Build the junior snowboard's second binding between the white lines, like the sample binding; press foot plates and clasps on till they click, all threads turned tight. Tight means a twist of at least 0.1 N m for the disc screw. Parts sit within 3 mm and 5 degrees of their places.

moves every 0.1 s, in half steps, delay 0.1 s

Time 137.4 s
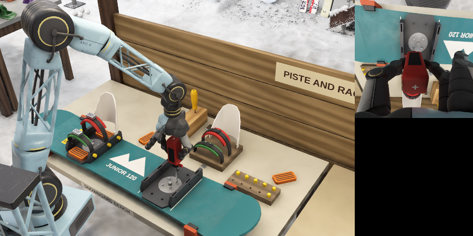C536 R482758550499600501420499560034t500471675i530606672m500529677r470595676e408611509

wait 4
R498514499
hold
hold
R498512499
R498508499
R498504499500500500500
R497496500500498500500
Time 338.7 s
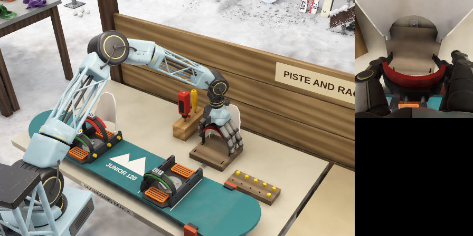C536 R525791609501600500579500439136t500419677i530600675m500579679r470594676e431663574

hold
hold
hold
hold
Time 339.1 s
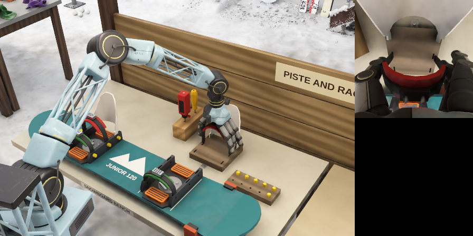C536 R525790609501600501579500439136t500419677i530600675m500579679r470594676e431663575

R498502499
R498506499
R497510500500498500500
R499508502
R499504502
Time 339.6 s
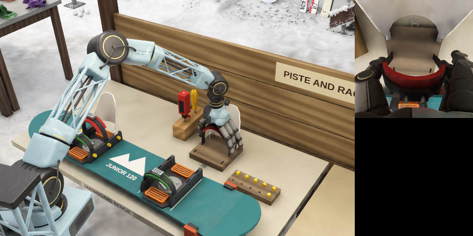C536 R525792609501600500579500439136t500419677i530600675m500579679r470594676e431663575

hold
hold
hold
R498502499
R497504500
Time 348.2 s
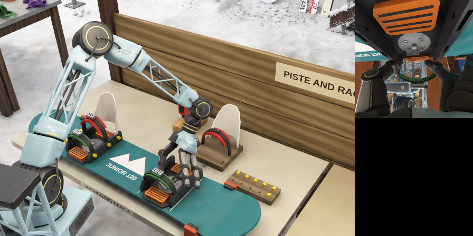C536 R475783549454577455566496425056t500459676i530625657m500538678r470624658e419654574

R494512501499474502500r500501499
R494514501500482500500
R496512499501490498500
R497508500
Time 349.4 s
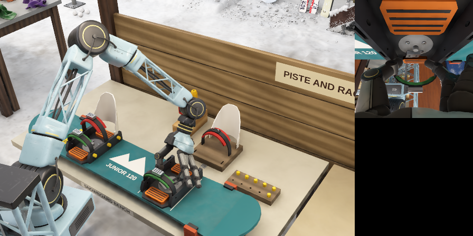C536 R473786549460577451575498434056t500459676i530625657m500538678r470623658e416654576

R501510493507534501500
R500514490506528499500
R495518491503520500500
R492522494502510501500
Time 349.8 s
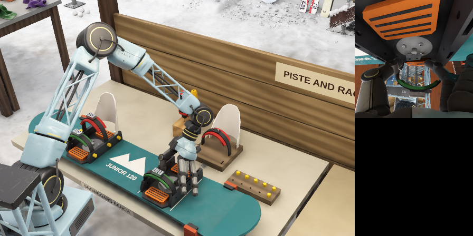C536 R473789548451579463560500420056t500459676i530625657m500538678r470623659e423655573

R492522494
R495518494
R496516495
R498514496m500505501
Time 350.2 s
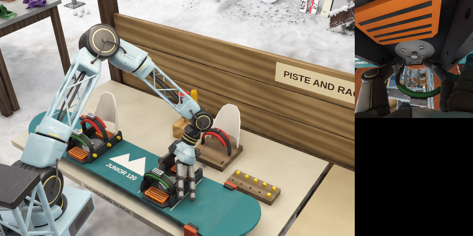C536 R472792547449579465558501418051t500460676i530625657m500534677r470623659e425656573

R497512498m500507501
R497510498t500497500m500509501
Rm500510501
Rt500495501m500511501
Rm500512501
Rt500494501m500513501
Rt500493501m500514501
Rm500515501
Rt500492501m500516501
hold
R498506496t500491501m500517500
Rm500518500
R500502497t500490501m500519500
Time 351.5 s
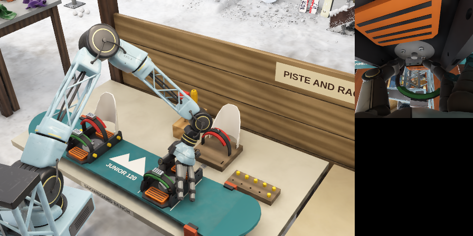C536 R472793547450579465557501418048t500462676i530625657m500534678r470623659e425656573

Rt500500501m500503501r500502498
Rt500504500m500497500
Rm500496500
Rt500505500m500495500
Rt500505500m500495500
Rm500495500
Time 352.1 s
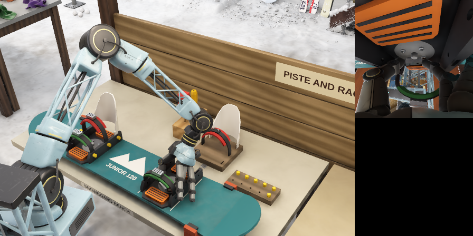C536 R472793547449579465558501418043t500464676i530625657m500530678r470622659e425657573

Rt500505500m500495500
Rt500502499i500499501m500497499
Rt500505499i500494505m500492498r500499501
Rt500505498i500493506r500495504
Rt500506499i500493506m500492498r500493506
Ri500492506r500493506
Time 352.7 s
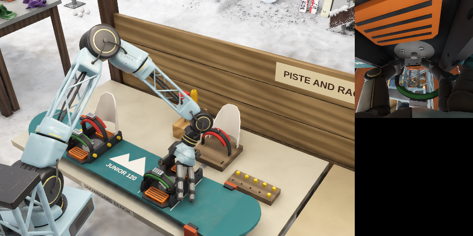C536 R472793547449579465558501418039t500466676i530622659m500528678r470621660e426657573

Ri500492506r500493505
Ri500492506r500495503
Ri500492505
R499500502i500493505
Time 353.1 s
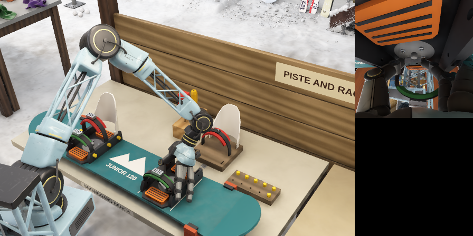C536 R472793546449579465558502418038t500466676i530612667m500527678r470611668e426657573

R496498502
R496494502i500494503r500501499
R498486503i500497501
R502480504
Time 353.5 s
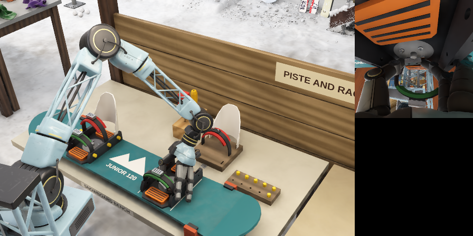C536 R472792546449579465558501419038t500466676i530608670m500527678r470610669e425656573

R505474506i500496502
R506472505
R505476504m500494499
R503484502t500504499i500501500m500496499r500506496
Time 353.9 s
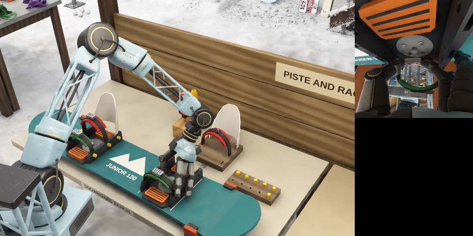C536 R473788547449579465558501419038t500466676i530602673m500527678r470606671e424654571

Ri500505497r500508494
Ri500506496r500509494
Ri500506496r500507495
hold
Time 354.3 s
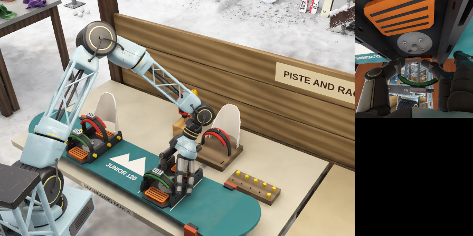C536 R473786548449579465558501418038t500466676i530605671m500528678r470610669e424653571

R502498501
R502496501
R503490502
R505482504t500503499i500502499r500501499
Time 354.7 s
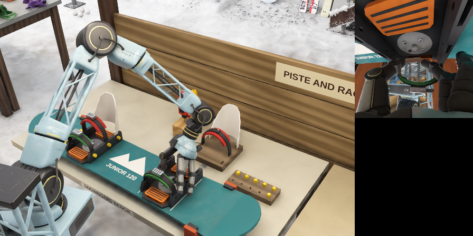C536 R473785548449579465558501418038t500466676i530609669m500528678r470615665e424653571

R508470506501500498500
R507456508502498497500
R501446511504492495500
R495446516507484491500
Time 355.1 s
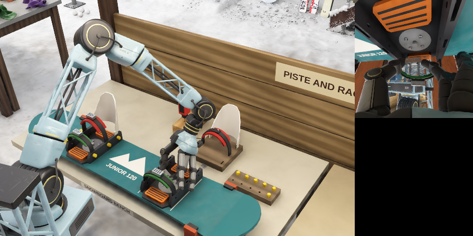C536 R475780549450580466558501419039t500466676i530611668m500528678r470613666e422649569

R486456525515474484500
R477470530522464479500
R469484534528456476500
R465498539534450476500
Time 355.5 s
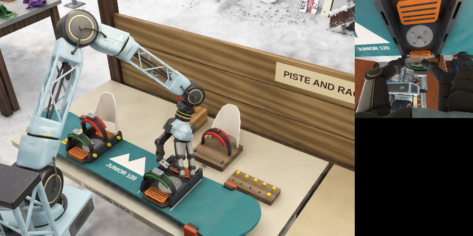C536 R473771554464587467571502430039t500466676i530611668m500528678r470613667e409637561

R464506540538448477500t500504499i500499500m500494498
R465510539542448479500i500498501m500493498r500503498
R466510537543448483500t500505499i500496502m500492498r500502499
R469512537544448489500i500495503r500500499
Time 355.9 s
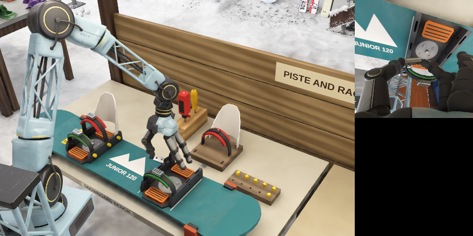C536 R466772562489598482592503461038t500466676i530609668m500528678r470613667e397623546

R470512535543450493500i500494504r500498501
R474510530540458498500i500494503r500498501
R478508526534464501500i500495503
R482508524532466502500
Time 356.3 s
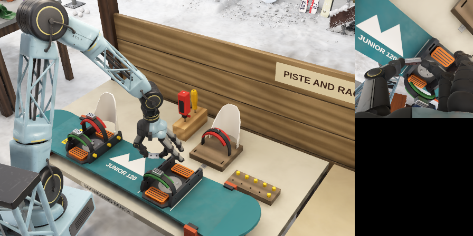C536 R460774570496600508600504496038t500466676i530604672m500528678r470608670e399615530

R484510523530468503500
R484510523529468508500
R484510523528468509500e547510488
R482516527531466512500e557518498
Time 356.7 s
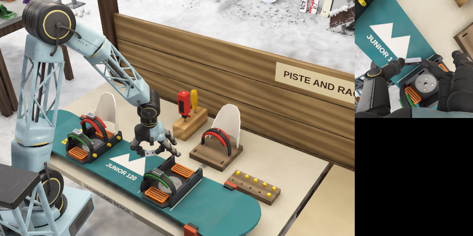C536 R456776575491596527598504520038t500466676i530601673m500528678r470606672e406615523

R480522530535462514500e574526506
R481526531535460517500
R483534532535456520500
R480542535536456523500
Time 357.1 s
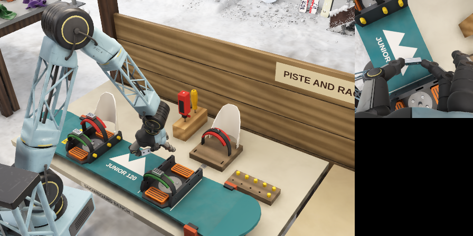C536 R452780581474587541588504546038t500466676i530601673m500528678r470606672e419619524

R482548537533456526500
R484550533529460528500
R486546527523466523500
R488540521517476518500
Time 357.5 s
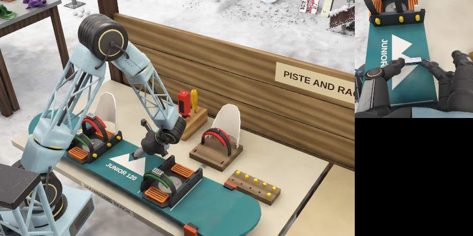C536 R447788588448572546569504572038t500466676i530601673m500528678r470606672e441634532

R493528512510486513500
R495518506505494506500
R499510502m500493498
R500506500t500503500i500503499m500495499r500507495
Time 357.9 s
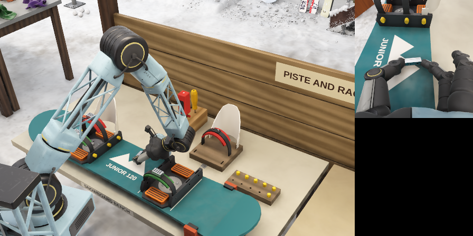C536 R445794591436563544559504581038t500466676i530601674m500528678r470606672e452645536

Ri500506497r500508494
Ri500507496r500509493
Rt500504499r500509494
R500502500i500504497
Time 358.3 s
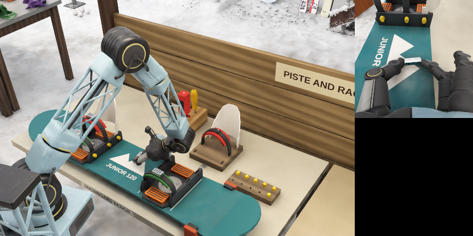C536 R445795591436563544559503581039t500466676i530605671m500527678r470608670e452645536

hold
hold
R500504500
R500506500t500505499m500494499
R500508500i500498501m500494498r500501499
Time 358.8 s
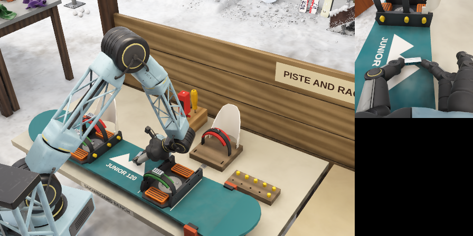C536 R445795591436563544559503581038t500466676i530609668m500527678r470614666e452645536

Rt500506498i500496502m500493498r500500499
Ri500495503r500499501
Ri500495503
Ri500495503r500501499
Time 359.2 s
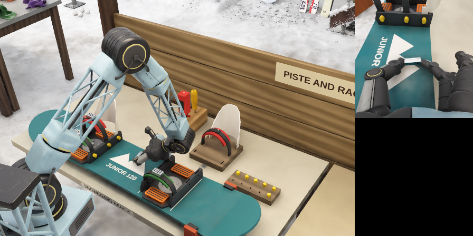C536 R445795591436562545559503581038t500466676i530606670m500527677r470610669e453646536

hold
hold
R501504498t500505499m500494499
R501502498t500502500m500497500r500503498
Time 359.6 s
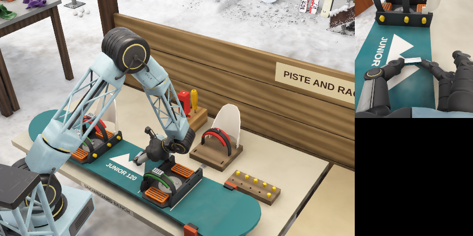C536 R445795591436562545559502581038t500466676i530602673m500527677r470607671e453646536

Rt500499500i500501500m500501500r500503498
hold
Rt500499500m500501500
Rt500499500m500502500
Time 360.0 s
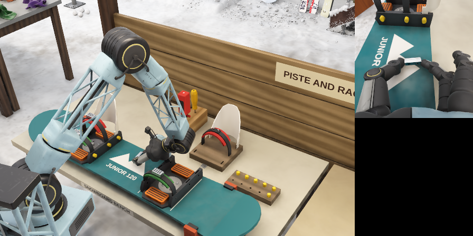C536 R445795591436562544559503581040t500465676i530602673m500528677r470607671e452646536

Rt500498500m500503500
Rt500494499i500505497m500509500r500506496
Rt500491500i500513491m500514501r500507495
Rt500494500i500516489m500516501r500513490
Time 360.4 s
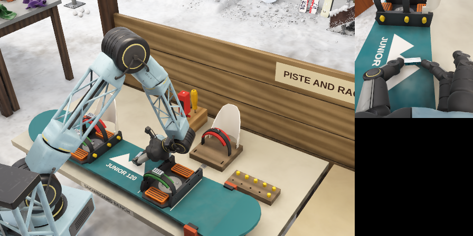C536 R445795591436563544559503581043t500463676i530603672m500529677r470608670e452646536

Rt500498500i500515489m500515501r500510492
Ri500510492m500513501r500509493
Ri500507495m500510502r500509492
R499500502
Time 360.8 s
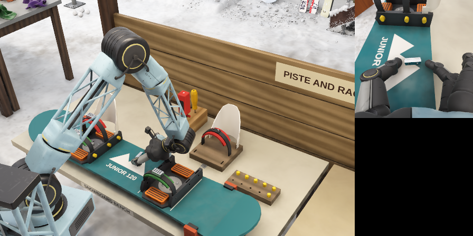C536 R445795591436563544559503581060t500457676i530620660m500540677r470617663e452646536

R499496502r500505496
R499488502r500505496
R500478500498500499500m500500501
R500474500492498491500i500500499m500494500r500502498
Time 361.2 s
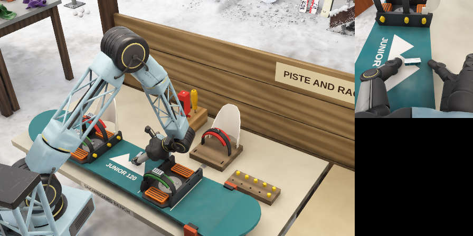C536 R445795591436563544559503581066t500458676i530624657m500547679r470622659e452645536

R496476502486498482500m500492499
R491484505478496470500i500501499
R491488505472496461500
R491492505470494454500e391442514
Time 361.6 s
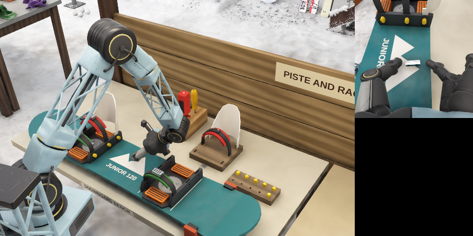C536 R444790591443573538559504581060t500458676i530624657m500541678r470623659e441636536

R491492505470494451500e399448506
R494494505471494452500e412458503
R494494505471494455500e417468509
R494496505475494458500e420478519
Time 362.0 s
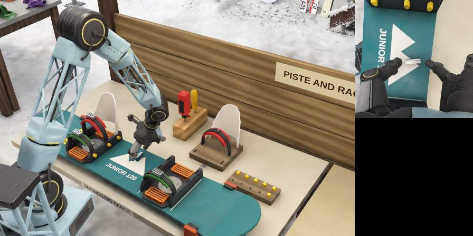C536 R443789592469593519557502582059t500458676i530625657m500540678r470623659e421626537

R494496505479494461500e424484522
R494496505483494467500e429490526
R495498504483494469500e430496529
R495498504483496469500e429500533
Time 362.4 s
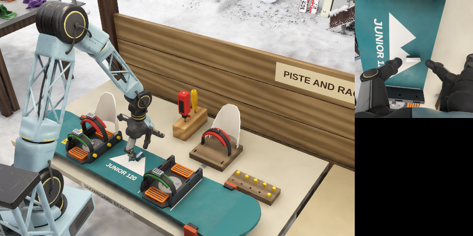C536 R443788592493600505554500584059t500458676i530625657m500540678r470623659e407622541

R493500502483496469500
R495498504485494471500e428508538
R495500504483494469500e429512539
R496502502483494469500e427516542
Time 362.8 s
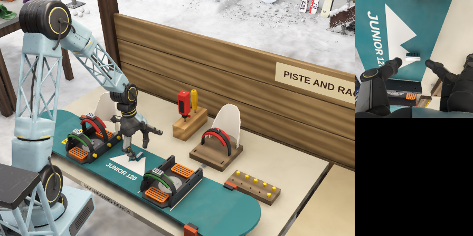C536 R442788593513599495551498586059t500458676i530625657m500540678r470623659e393623547

R496504502486496472500e433518541
R496504502490496480500
hold
hold
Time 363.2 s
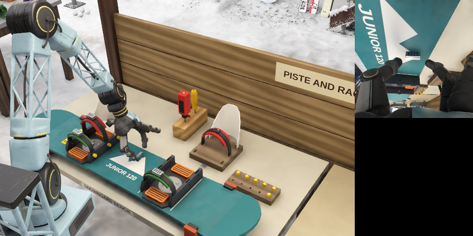C536 R441788593530595487548497587059t500458676i530625657m500540678r470623659e381626554

hold
R500502500
hold
R500502500
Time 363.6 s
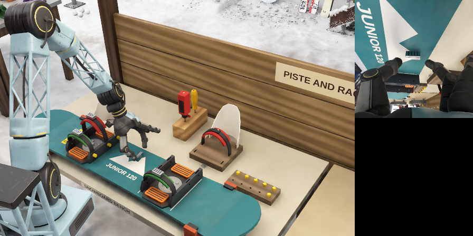C536 R441788593531594487548497588059t500458676i530625657m500540678r470623659e380626555

R500502500
hold
hold
hold
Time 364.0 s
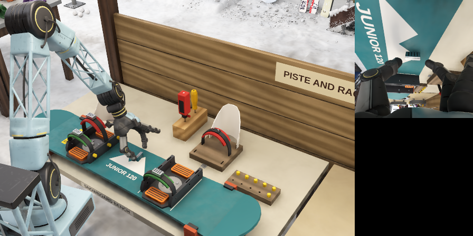C536 R441789593531594486548497588059t500458676i530625657m500540678r470623659e380626555

R500504500500502500500
R498510499
R498516499500504500500
R498518499
R498516499500502500500
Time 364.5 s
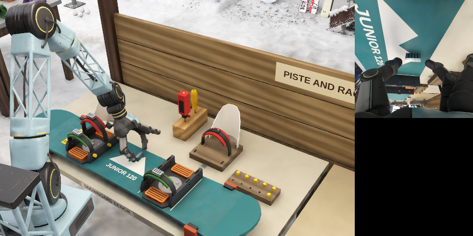C536 R441791593531594486549497587059t500458676i530625657m500540678r470623659e380627557

R498514499
R498510499
R500508500
hold
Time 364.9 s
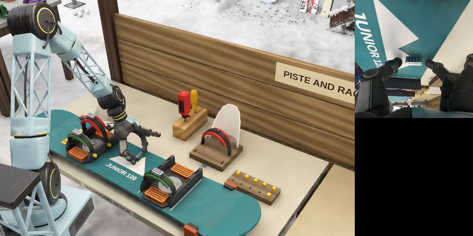C536 R441794593531594485550497587059t500458676i530625657m500540678r470623659e380629559

hold
Rt500501500
Rt500503500m500497500r500502498
Rt500505500m500495500
hold
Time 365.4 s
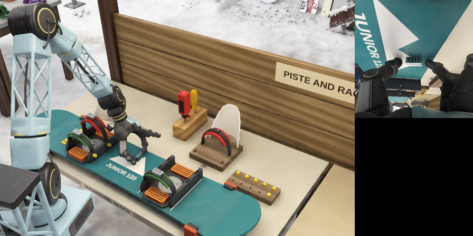C536 R441794593531594485550497587058t500458676i530625657m500540678r470623659e380629559

Rt500505500m500495500
Rt500505500m500495500
Rt500505500m500495500
Rt500505500m500495500
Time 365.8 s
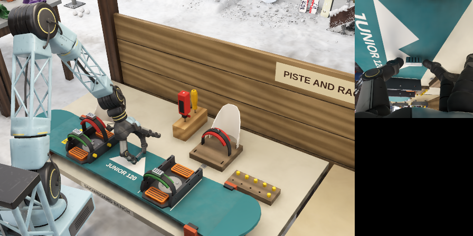C536 R441794593531594485550497587048t500462676i530625657m500533678r470622659e380629559

Rt500505500m500495500
Rt500505500m500495500
Rt500505500m500495500
Rt500501500m500498500
Rt500504499i500495504m500494498r500500499
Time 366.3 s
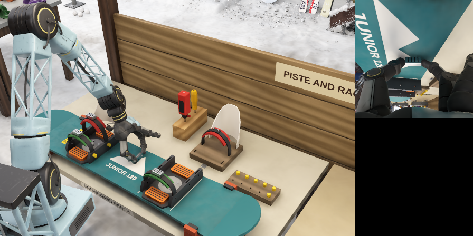C536 R441794593531594485550497587039t500466676i530625657m500528678r470622659e380629559

Rt500505499i500493506m500493498r500496503
Rt500506499i500493506m500492498r500494505
Ri500492506r500495504
Ri500492506r500497502
Ri500492506
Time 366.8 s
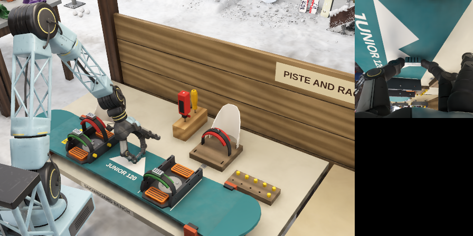C536 R441794593531594485550497587038t500466676i530618663m500527678r470614666e380629559

R500500500i500492505r500499501
R500496500i500492505
R502492501502502501500t500505499m500494499
R502486501504502505500t500504499m500496499r500503498
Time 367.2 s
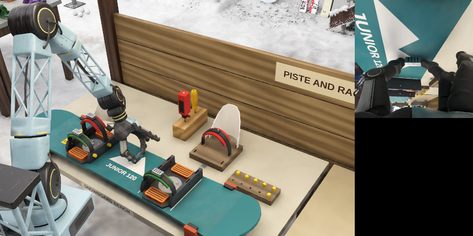C536 R441794593531594485550497587038t500466676i530607670m500527678r470610669e380629559

R503484500507500511500i500501499r500504497
R504488495512500520500i500503498r500504497e553478458
R505492494515500527500t500503499i500504498r500503497e567480453
R506498495516500528500e573484455
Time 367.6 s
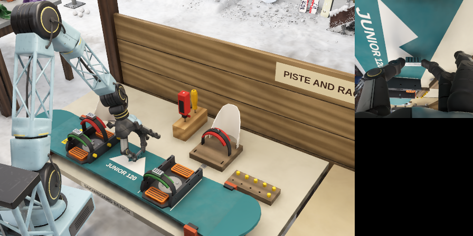C536 R441791593524597490551497586038t500466676i530606670m500528678r470613667e386626554

R505500496515500527500t500504499m500494498e573488458
R502500497513500525500i500498501m500493498r500503498
R504500498514500524500t500505499m500492498r500503498e571496461
R505500496516502525500i500497502r500502498e569498463
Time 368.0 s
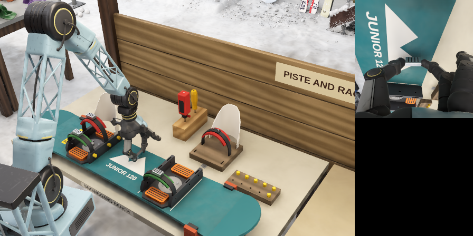C536 R441791592507600499551497586038t500466676i530609669m500528678r470610669e400623546

R505502496515502527500i500495502e570502465
R505502496515500527500i500495503r500499501e570506465
R505502496516500528500r500495503e567508469
R504502495520500530500i500497502r500494504e572514470
